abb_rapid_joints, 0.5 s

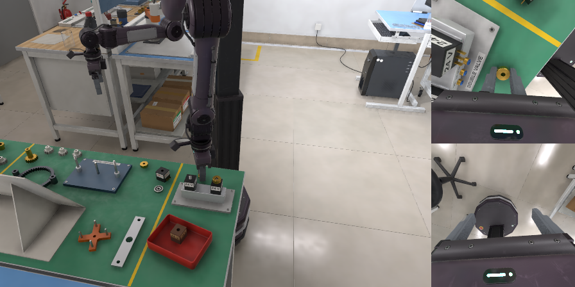R joints -2 1 -18 98 6 -96 12, 427 -119 937, 0 0 -100, 0 -100 0, 110. L joints 10 83 -98 102 -2 -19 89, 84 421 818, 0 0 -100, -4 -100 0, 24. Torso joints 929. Base. Camera 233 1232 1560, -19 -78 -59, -97 23 1
T_ROB_R: MoveAbsJ [-1.5,1.2,-18.0,97.7,6.3,-95.9,11.8], vmax, fine, tool0;
T_ROB_R: g_MoveTo 110.0;
T_ROB_L: MoveAbsJ [9.6,83.1,-98.1,102.5,-1.5,-19.3,89.2], vmax, fine, tool0;
T_ROB_L: g_MoveTo 24.2;
Set_torso [929.2];
Set_base [0.0,0.0,0.0];

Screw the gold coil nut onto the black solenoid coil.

T_ROB_L: MoveAbsJ [11.9,96.8,-94.2,112.3,-8.2,-15.8,123.2], vmax, fine, tool0;
T_ROB_L: g_MoveTo 0.1;
